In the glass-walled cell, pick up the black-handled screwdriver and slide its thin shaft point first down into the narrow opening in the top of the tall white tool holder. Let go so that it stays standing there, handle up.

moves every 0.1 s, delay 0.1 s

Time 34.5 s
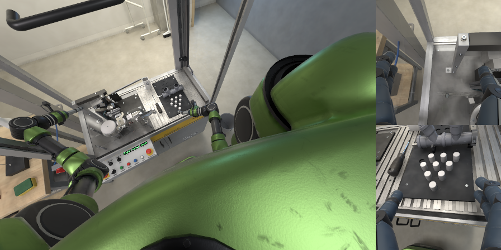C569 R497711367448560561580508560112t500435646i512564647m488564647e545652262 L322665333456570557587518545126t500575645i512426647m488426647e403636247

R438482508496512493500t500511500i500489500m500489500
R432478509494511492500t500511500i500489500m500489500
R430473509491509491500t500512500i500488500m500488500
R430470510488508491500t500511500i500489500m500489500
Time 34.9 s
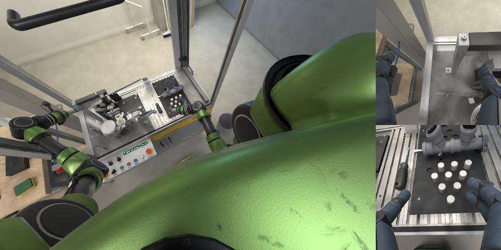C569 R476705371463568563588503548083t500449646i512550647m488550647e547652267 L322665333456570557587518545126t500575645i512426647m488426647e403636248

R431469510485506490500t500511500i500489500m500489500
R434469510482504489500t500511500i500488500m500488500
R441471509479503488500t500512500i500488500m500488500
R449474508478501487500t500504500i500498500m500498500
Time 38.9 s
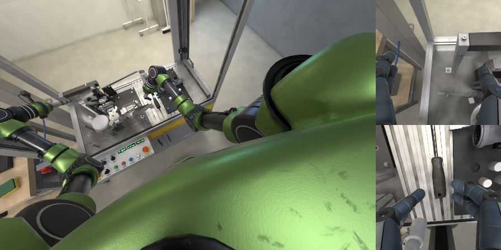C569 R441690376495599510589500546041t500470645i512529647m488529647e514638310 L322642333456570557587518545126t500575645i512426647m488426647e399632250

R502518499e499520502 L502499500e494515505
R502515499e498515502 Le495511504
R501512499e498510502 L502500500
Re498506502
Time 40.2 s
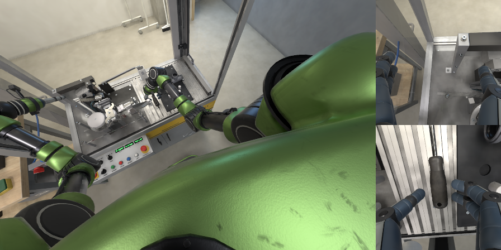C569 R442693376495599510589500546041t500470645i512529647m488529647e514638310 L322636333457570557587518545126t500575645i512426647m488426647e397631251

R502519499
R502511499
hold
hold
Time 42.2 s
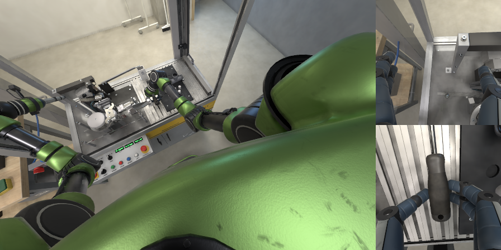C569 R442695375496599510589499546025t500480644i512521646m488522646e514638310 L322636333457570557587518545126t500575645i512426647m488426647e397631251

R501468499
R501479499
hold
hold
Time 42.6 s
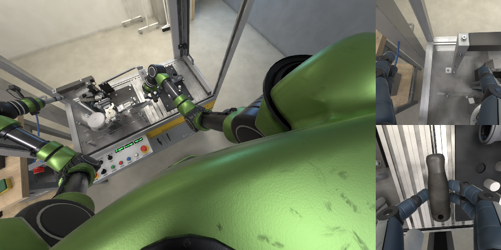C569 R442687375496599510589499546025t500480644i512521646m488522646e514638310 L322636333457570557587518545126t500575645i512426647m488426647e397631251

hold
hold
R502496500501502504500
R502493500501505508500
R503489501502509514500
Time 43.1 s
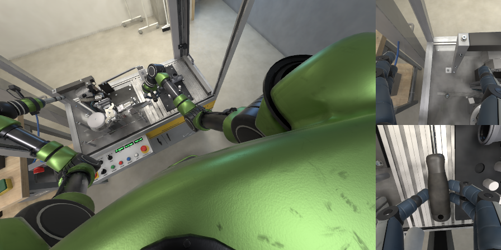C569 R442686375494599510589501546025t500480644i512521646m488522646e515639310 L322636333457570557587518545126t500575645i512426647m488426647e397631251

R503485502502512518500t500526489i500475490 L502498499
R502481503502514520500
R501478505501515521500
R500476508500515521500
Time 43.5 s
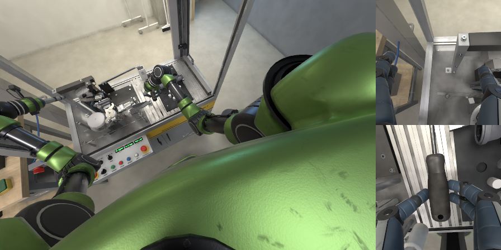C569 R442683376480597513592514536025t500479644i512521646m488522646e520642306 L322636333457570557587518545126t500575645i512426647m488426647e397631251

R499475510499515522500
R499474512499515522500
R499473514498516521500
R498471515497516521500
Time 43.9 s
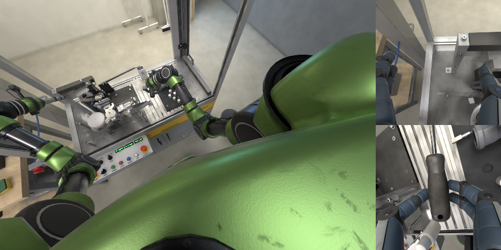C569 R440674380459589518591538519025t500479644i512521646m488522646e526646301 L322636333457570557587518545126t500575645i512426647m488426647e397631251

R497470516496516521500
R496470517495515522500
R495469519494515522500
R495469521493514521500
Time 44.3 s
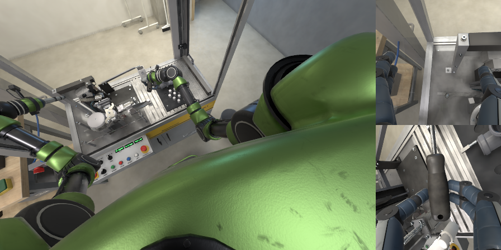C569 R438665385443579522581558502025t500479644i512521646m488522646e528647300 L322635333457570557587518545126t500575645i512426647m488426647e396631251

R495469521493514521500
R494469522492514521500
R494469522491514521500
R494470523490513521500
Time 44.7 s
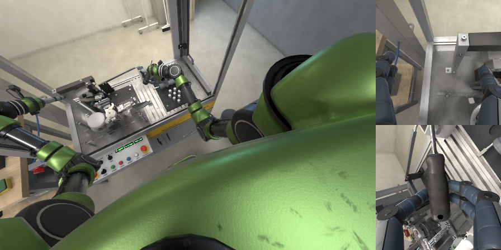C569 R436657391432568525568572487025t500479644i512521646m488522646e529646300 L322636333457570557587518545126t500575645i512426647m488426647e397631251

R493470523490513521500
R493471523489513521500
R493472523489513520500
R493473523488512520500t500526489m500474489
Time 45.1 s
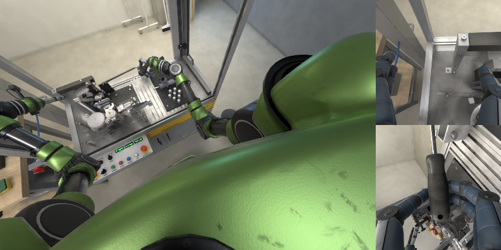C569 R433647399421555528547583470025t500479644i512521646m488522646e527645303 L322635333457570557587518545126t500575645i512426647m488426647e397631251

R492474523487512519500
R492476523486511519500
R492477522486511519500
R492478522485511519500
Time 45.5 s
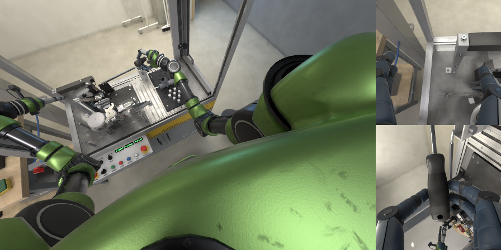C569 R430638407414540532521585451025t500479644i512521646m488522646e524643307 L322636333457570557587518545126t500575645i512426647m488426647e397631251

R492480521485511518500
R492482521484511518500
R492484520483510517500
R493485519483510517500
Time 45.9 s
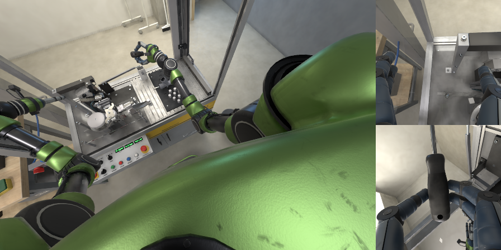C569 R427632413412530536501579438025t500479644i512521646m488522646e522642309 L322636333457570557587518545126t500575645i512426647m488426647e397631251

R493486518482510517500
R493489518482510516500
R493490517481510516500
R493492516481510515500
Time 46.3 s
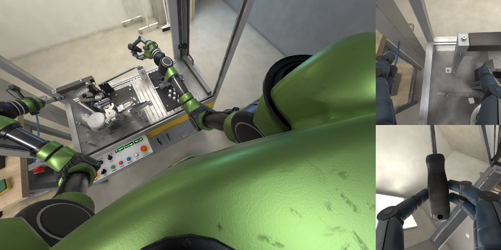C569 R425629420411521541481564425025t500479644i512521646m488522646e518639312 L322636333457570557587518545126t500575645i512426647m488426647e397631251

R493494515480509515500
R493496515480509514500
R494498515479509513500
R494500514479509513500
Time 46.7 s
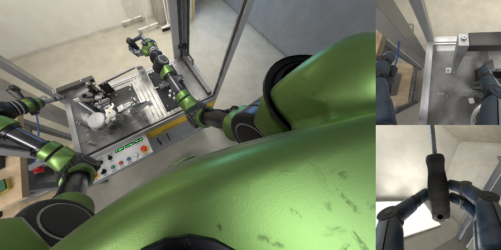C569 R422627425412515545464542417025t500479644i512521646m488522646e514636315 L322636333457570557587518545126t500575645i512426647m488426647e397631251

R494502513479509512500
R494503512480508511500
R495505511481508509500
R496504509484506508500
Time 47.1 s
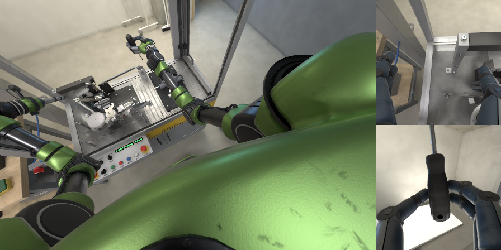C569 R420627430415514550452517414025t500479644i512521646m488522646e511633317 L322636333457570557587518545126t500575645i512426647m488426647e397631251

R497504506487505506500
hold
hold
hold
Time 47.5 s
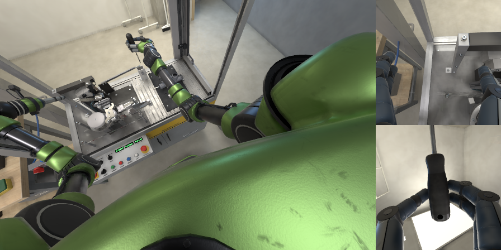C569 R418629432417516553446500416025t500479644i512521646m488522646e508630319 L322636332457570557587518545126t500575645i512426647m488426647e397631251

R502499500
hold
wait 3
R502498499t500525490i500475489
hold
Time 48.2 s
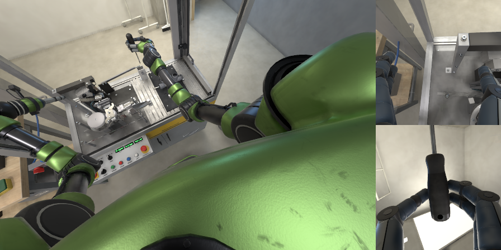C569 R418629433417516553446499416025t500479644i512521646m488522646e508630320 L322636333457570557587518545126t500575645i512426647m488426647e397631251

hold
R502498499
hold
hold
hold
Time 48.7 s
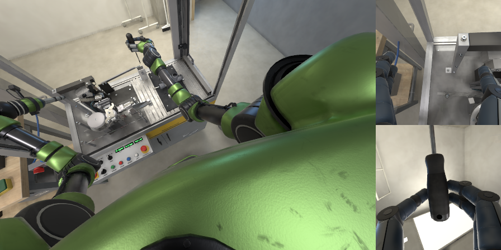C569 R418629433417516553446499416025t500478645i512520646m488521646e508630320 L322636333457570557587518545126t500575645i512426647m488426647e397631251

R502505499
R502512498501500501500
R502522498
R502528498501500501500
R503531498
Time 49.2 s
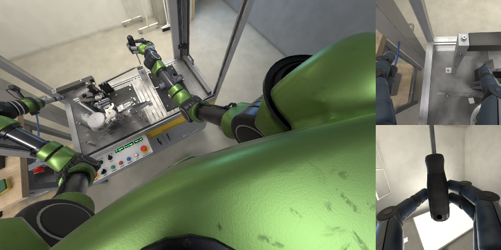C569 R418634432417515553446499416025t500478645i512520646m488521646e508631319 L322636333457570557587518545126t500575645i512426647m488426647e397631251

R504531498
R505528498
R507524498
R508521497
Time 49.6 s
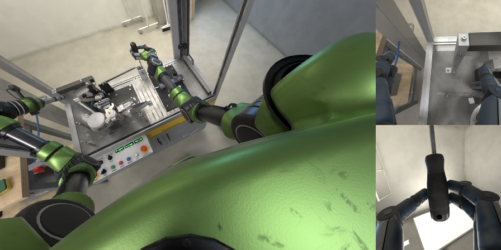C569 R419643432417515553446500416025t500478645i512520646m488521646e509631319 L322636333457570557587518545126t500575645i512426647m488426647e397631251

R508519497
R507516497
R505514498
R504511498
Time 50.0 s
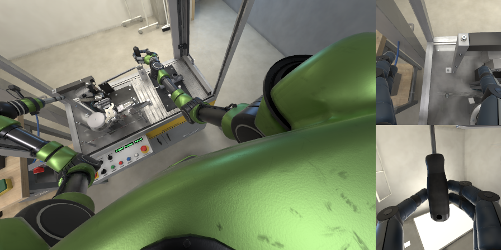C569 R421650432417515553446500416025t500478645i512520646m488521646e510632318 L322635333457570557587518545126t500575645i512426647m488426647e397631251

R503507499
R502504499
hold
R502502499
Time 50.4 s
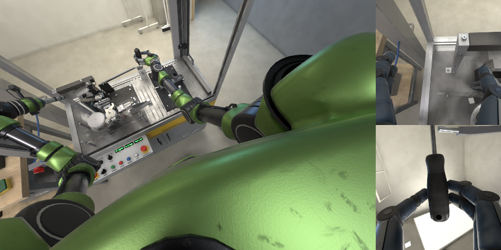C569 R421651432417514553446499416025t500478645i512520646m488521646e510632318 L322635333457570557587518545126t500575645i512426647m488426647e397631251

hold
hold
Rt500514496i500487496m500487496
Rt500499500i500499500m500499500
Rt500499500i500501500m500501500
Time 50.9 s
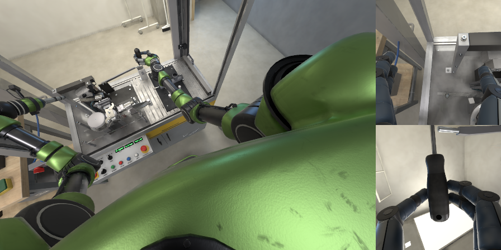C569 R421651432417514553446499416026t500478645i512521646m488521646e510632318 L322636333457570557587518545126t500575645i512426647m488426647e397631251

Rt500498500i500503500m500503500
Rt500497500i500504500m500504500
Rt500492500i500509500m500508500
Rt500491500i500510500m500509500
